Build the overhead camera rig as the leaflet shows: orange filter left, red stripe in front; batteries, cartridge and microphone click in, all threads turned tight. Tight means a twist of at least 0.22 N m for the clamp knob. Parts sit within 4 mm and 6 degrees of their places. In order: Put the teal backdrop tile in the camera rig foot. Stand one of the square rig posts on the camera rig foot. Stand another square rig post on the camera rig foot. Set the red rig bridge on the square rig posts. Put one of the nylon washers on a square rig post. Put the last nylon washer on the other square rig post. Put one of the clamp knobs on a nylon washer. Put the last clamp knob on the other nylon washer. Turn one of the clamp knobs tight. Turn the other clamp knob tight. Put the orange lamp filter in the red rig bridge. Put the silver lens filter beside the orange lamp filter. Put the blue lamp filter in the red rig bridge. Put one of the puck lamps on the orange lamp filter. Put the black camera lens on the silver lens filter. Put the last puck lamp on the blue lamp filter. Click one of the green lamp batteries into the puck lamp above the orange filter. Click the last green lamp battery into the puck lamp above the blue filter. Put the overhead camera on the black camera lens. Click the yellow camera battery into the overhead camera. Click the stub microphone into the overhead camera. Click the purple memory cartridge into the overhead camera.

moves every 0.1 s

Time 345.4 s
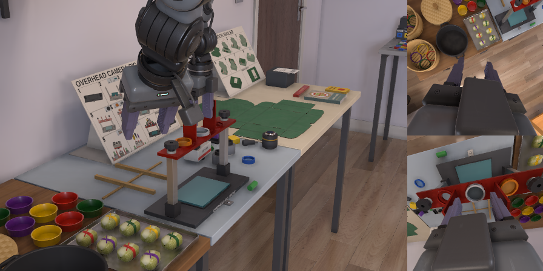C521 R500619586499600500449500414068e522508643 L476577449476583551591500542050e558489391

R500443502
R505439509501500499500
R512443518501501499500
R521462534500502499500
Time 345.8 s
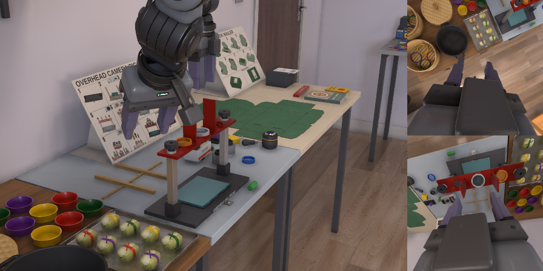C521 R501596589500600501449501414068e526493651 L476577449476583551591500542050e558489391

R530481548500503499500e543485545 Le500500501
R536494555500504499500e552493546
R536501555500504500500e559498543
R534511553500504500500
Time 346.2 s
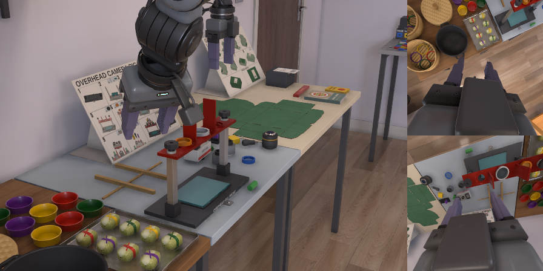C521 R517589613500600501444500417068e549489670 L476577449476583551591500542050e558489391

R532522550500504499500
R528536543500504499500
R522548535500504500500
R516556526500504501500
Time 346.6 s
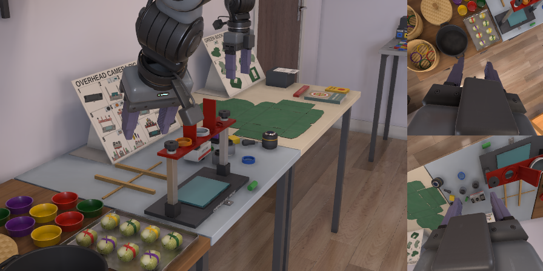C521 R530604631501600500439501421068e570495679 L476577449476583551591500542050e558489391

R511560519500504501500
R509563515500504500500
R509563514500503500500e492531492
R509563514500503501500e495534491
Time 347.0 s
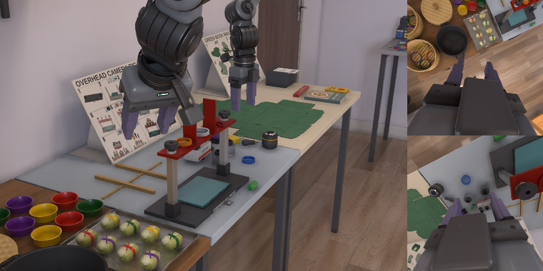C521 R535632639501600500435501424068e569507676 L476577449476583551591500542050e558489391

R509563514500504501500
R509562513500504501500
R508558512500503501500
R507548511500503500500
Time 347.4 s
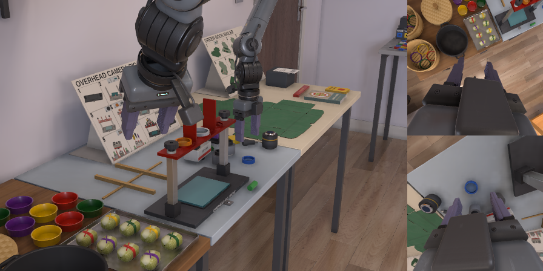C521 R539659645500600500431500428068e564523670 L476577449476583551591500542050e558489391

R504534508
R501518504500501501500
hold
hold
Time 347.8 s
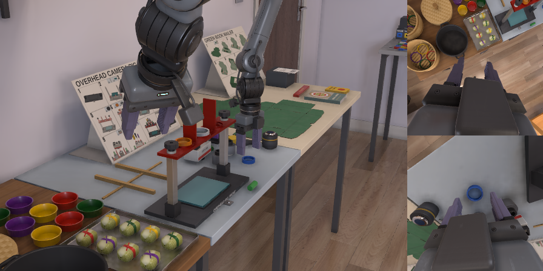C521 R540669648500600500429500430068e563529666 L476577449476583551591500542050e558489391

R500499500
R500501500
R500509500
R500516499
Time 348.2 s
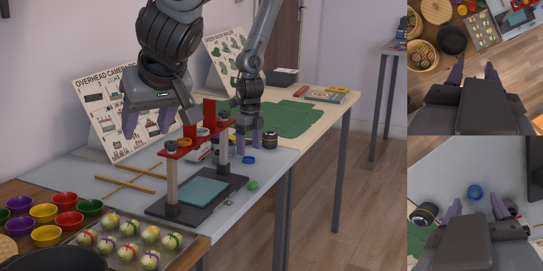C521 R540670648500600500429500430068e563530665 L476577449476583551591500542050e558489391

R501518499
R500516500
R500509500
hold
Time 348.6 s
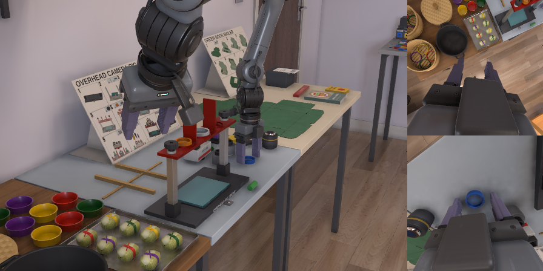C521 R540677647500600500429500429068e561536661 L476577449476583551591500542050e558489391

R500500501
R500500501500500500470
hold
hold
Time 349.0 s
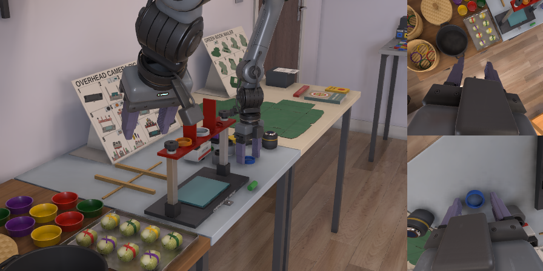C521 R540677648500600500429500430068e561536661 L476577449476583551591500542050e558489391

hold
hold
hold
hold
R500500500500500500495
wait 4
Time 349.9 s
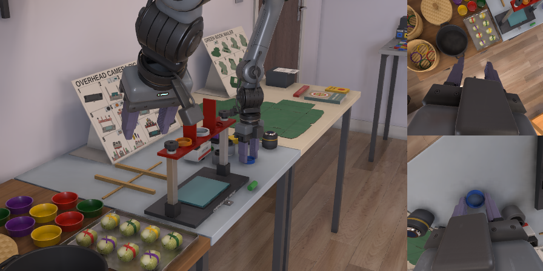C521 R540677648500600500429500430043e561536661 L476577449476583551591500542050e558489391

R499488499e498489506
R497474497501502500500
R493461494503507499500
R491452489504511499500
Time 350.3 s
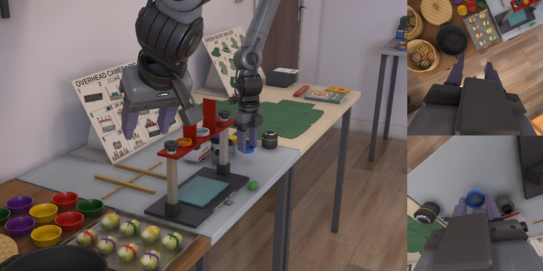C521 R538664645500600503424502435043e562528666 L476577449476583551591500542050e558489391

R487446485505514499500
R487443484504516498500
R485442481502518498500e497475509
R485442480501519498500
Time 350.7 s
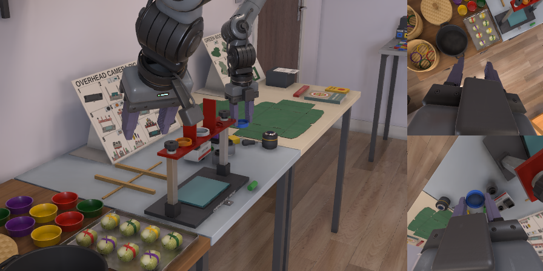C521 R532638638503600507410506456043e564516672 L476578449476583551591500542050e558489391

R484443478500520498500
R483445475498522499500
R480447471497523500500
R478451468496525500500
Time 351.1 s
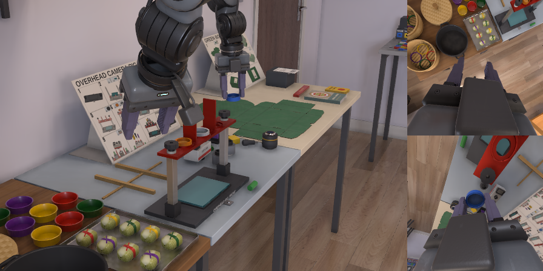C521 R525617628505600503402506483043e562508674 L476577449476583551591500542050e558489391

R474465460495528502500e478493492
R471483454495528504500
R475512459498521503500
R482536468501513502500
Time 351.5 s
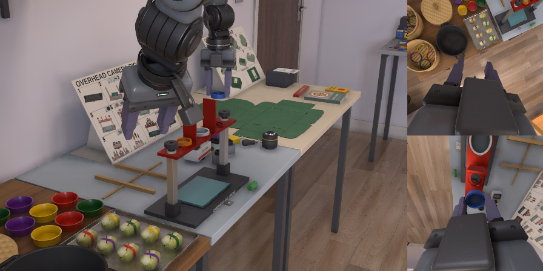C521 R513610611501600497402501521043e550510668 L476577449476583551591500542050e558489391

R490540478502506501500
R495532487502502500500
R498517495
R499505499501500500500
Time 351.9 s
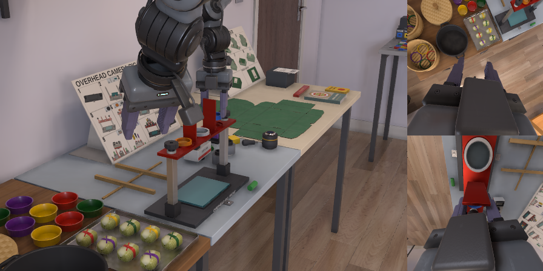C521 R510623604500600499404501527043e543519660 L476577449476583551591500542050e558489391

R500500501
hold
R500501501
R501506502
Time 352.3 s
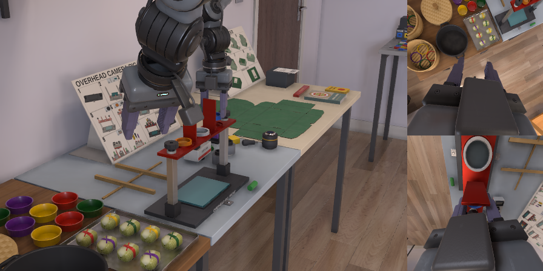C521 R510624605500600500404500527043e543519660 L476577449476583551591500542050e558489391

R502511502
R502511501500500501500
R500508500
R500506500e498500498
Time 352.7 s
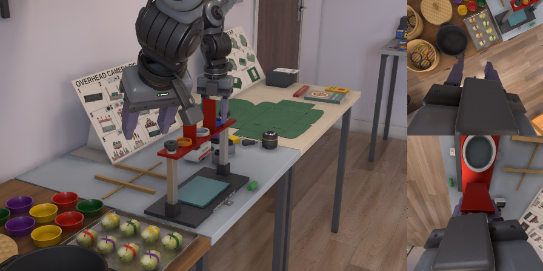C521 R511628605500600500404500527043e544521660 L476577449476583551591500542050e558489391

R500505500
R500503501
hold
hold
R500501500500500500517
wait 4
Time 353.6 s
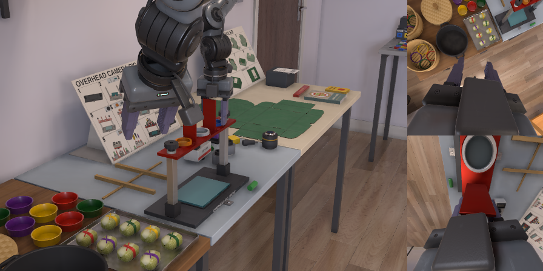C521 R511629605500600500404500527043e543521659 L476577449476583551591500542050e558489391

hold
hold
hold
hold
hold
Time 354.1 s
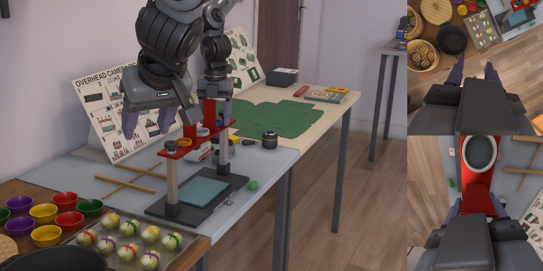C521 R511630605500600500404500527060e543521659 L476577449476583551591500542050e558489391

R500496500
R500489500
R498483505499498499510
R497481514496495497500
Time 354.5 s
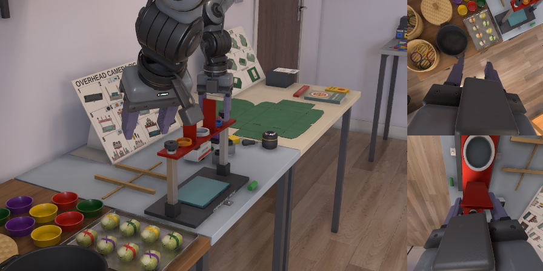C521 R510625606500600499403500525060e544519661 L476577449476583551591500542050e558489391

R494477527493491495500
R492472540490486493500
R491480549491482492500
R494499555494480493500
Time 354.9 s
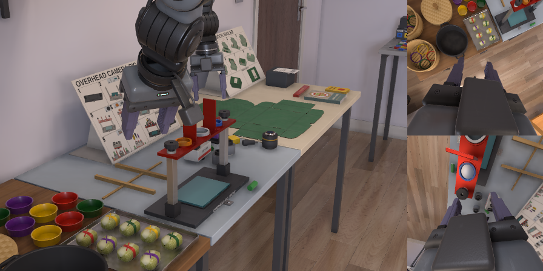C521 R508615622511599488401512505070e551510668 L476577449476583551591500542050e558489391

R498522549497479497500
R503543540501480501500e497510495
R506556528503480505500e496517492
R508561519502479507500e497523490
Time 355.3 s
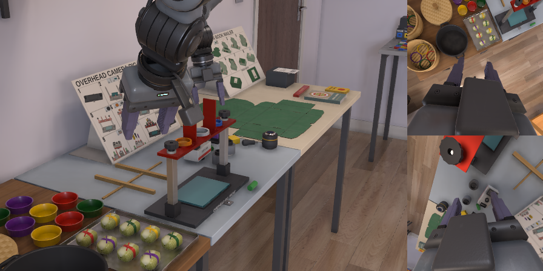C521 R508628639515598490403513478070e550514667 L476578449476583551591500542050e558489391

R511562511500477507500
R513561504498473506500
R513552499497473505500
R510537497496478503500
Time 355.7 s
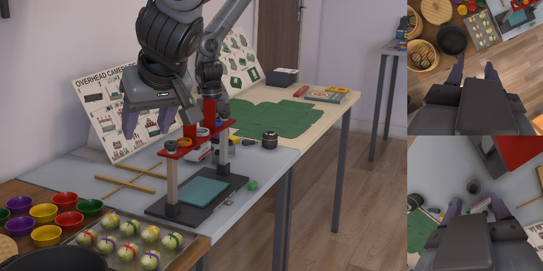C521 R514657643509599493420503440070e548526660 L476577449476583551591500542050e558489391

R507521498497485502500
R503508499
hold
R500500499500500500500
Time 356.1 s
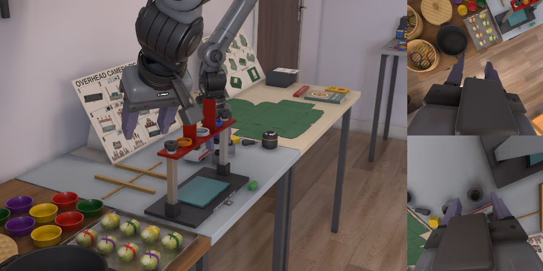C521 R515663643508599491429500430070e547529658 L476577449476583551591500542050e558489391

hold
R500505499
R500513499
R501518499
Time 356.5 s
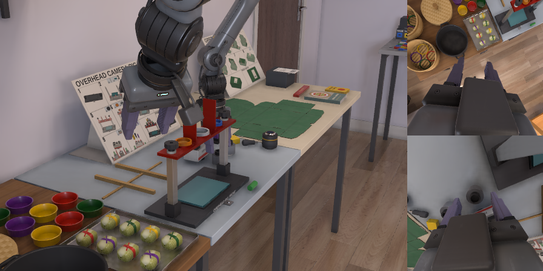C521 R516666642509599491429500429070e547531656 L476577449476583551591500542050e558489391

R501518499
R500516500
R499515500
R500512499
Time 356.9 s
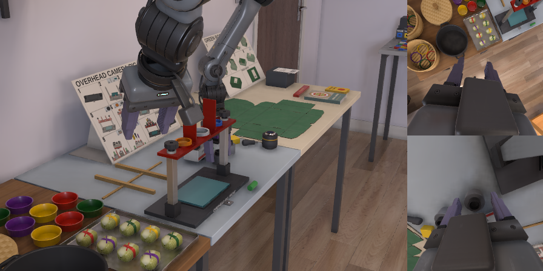C521 R516674642509599491429500429070e546538650 L476577449476583551591500542050e558489391

hold
R500501501
R500500501500500500469
R500500500
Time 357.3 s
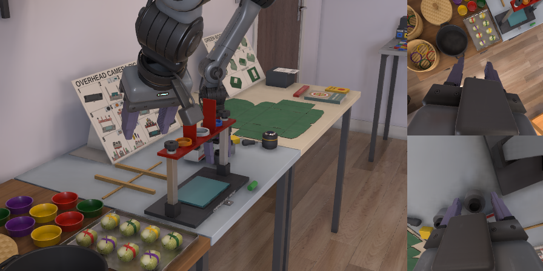C521 R516674642509599491429500429070e546539649 L476577449476583551591500542050e558489391

hold
hold
hold
hold
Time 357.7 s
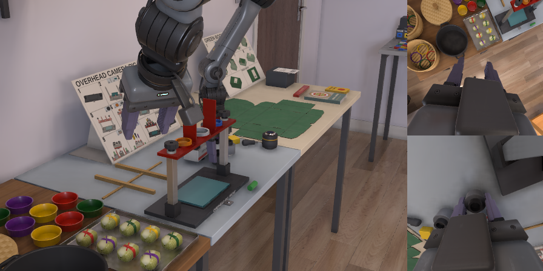C521 R516674642509599491429500429044e546539649 L476577449476583551591500542050e558489391

hold
hold
R500500500500500500494
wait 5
R498487501
R495473501
R488459505500498501500e498467524
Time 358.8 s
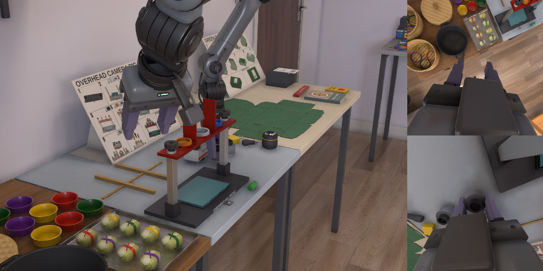C521 R515669643508599491429500429044e546534653 L476577449476583551591500542050e558489391

R482449504500495502500
R479442499500493502500
R480440491500491502500
R481442483500488502500
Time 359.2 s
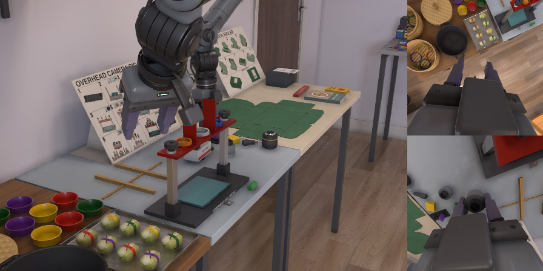C521 R506644642505600493437498422044e547516664 L476577449476583551591500542050e558489391

R482443476499487502500
R483445470499486502500e491470503
R484446466500485501500
R485449462500484501500
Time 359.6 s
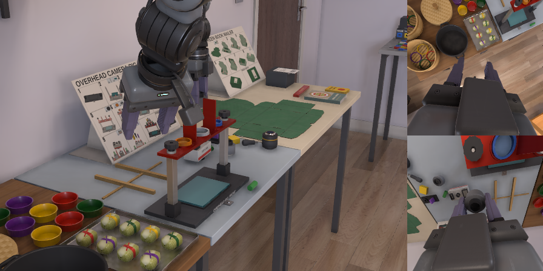C521 R498619629504600493455496411044e544503666 L476577449476583551591500542050e558489391

R487452459500483501500
R488454456500482501500
R487456453500481501500
R488459450500480501500e472478476
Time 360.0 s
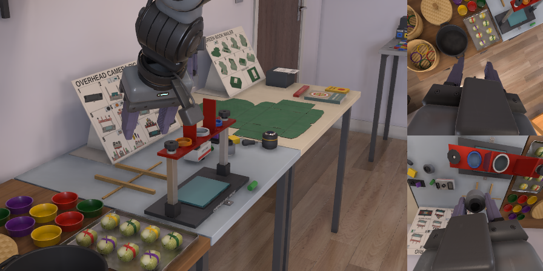C521 R492598610503600495482495402044e535494660 L476577449476583551591500542050e558489391

R489463448500479501500e470477471
R491468445500477500500
R491475442500475500500
R493489440501471499500
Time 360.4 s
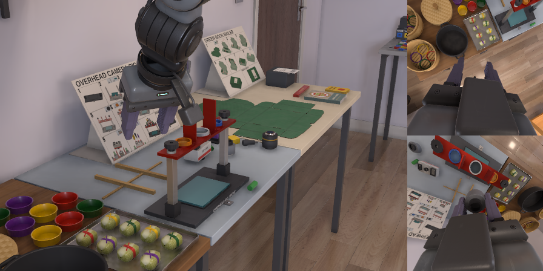C521 R488584586504600496517496402044e521485645 L476577449476583551591500542050e558489391

R494505442502469498500
R498530455502471498500
R502551473503475498500
R504561491503482499500e490530466
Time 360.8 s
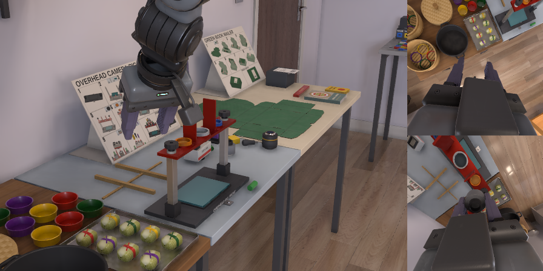C521 R486595566508600503558498418044e510491622 L476577449476583551591500542050e558489391

R504561502503487499500
R504550507503491499500
R504536506502495500500
R501518504501498500500
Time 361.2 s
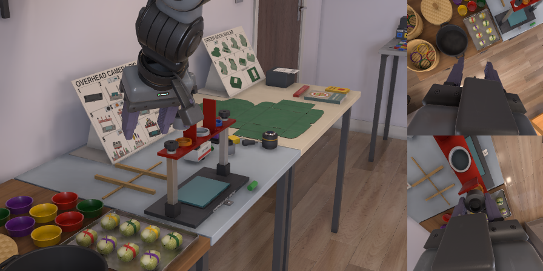C521 R488616567509599508569499427044e509503613 L476577449476583551591500542050e558489391

R500505503500499500500
hold
hold
R502507498
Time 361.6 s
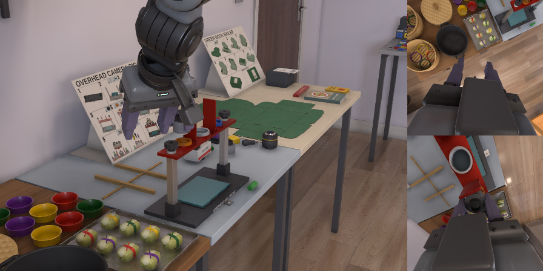C521 R488619568509599508570500429044e509504613 L476577449476583551591500542050e558489391

R504513497
R504512498
R501508500
R500507501
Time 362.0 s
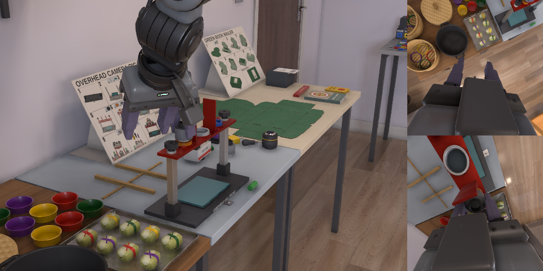C521 R489624567509599508570500429044e509507612 L476577449476583551591500542050e558489391

R500506500
R499503500
hold
hold
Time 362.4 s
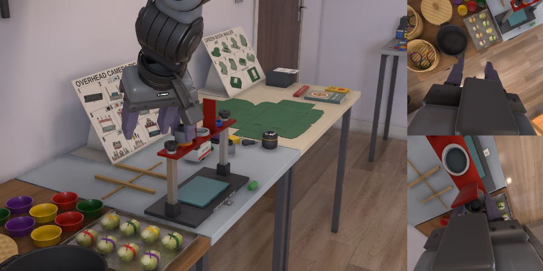C521 R489625567509599508570500428044e509509611 L476577449476583551591500542050e558489391

hold
R500500500500500499518
hold
hold
hold
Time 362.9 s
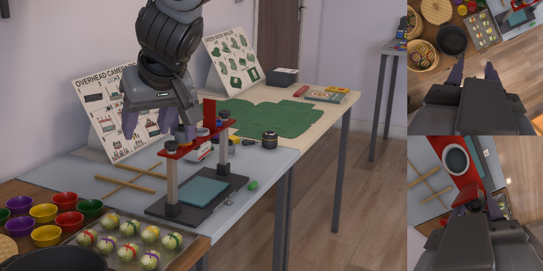C521 R489625567510599508570499428057e509509611 L476577449476583551591500542050e558489391

hold
hold
R500495500
R500485500
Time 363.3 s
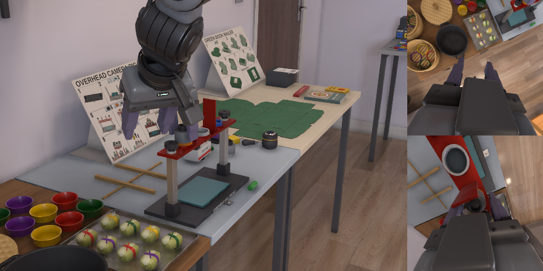C521 R489625567510599508570499429062e509508611 L476577449476583551591500542050e558489391

R500478501
R500476501
R500474500500500500516
R500470500
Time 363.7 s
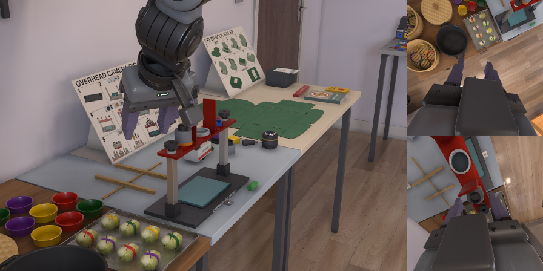C521 R489614567510599508570499429062e509501615 L476577449476583551591500542050e558489391

R501461503
R504450507
R513455521500499500500
R524474539500498501500e515475545
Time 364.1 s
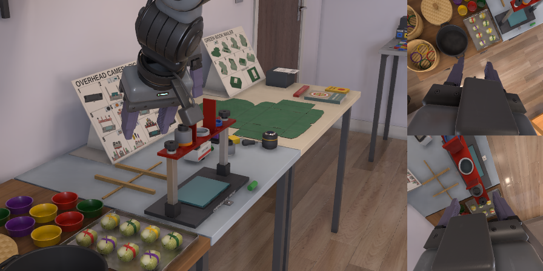C521 R492595572509599508570500429078e510489624 L476577449476583551591500542050e558489391

R533491552499497501500
R535499556499497500500
R535503556499497500500
R535506554499496501500
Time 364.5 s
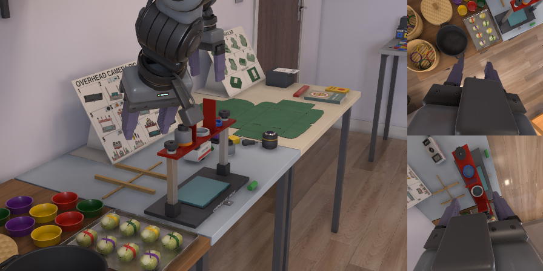C521 R507593595507600507574500432078e524484649 L476577449476583551591500542050e558488391

R534512553499496501500e546510550
R533519552499497500500e553518548 Le501501500
R532526550499497500500e557527542
R529533547499497501500e559529535
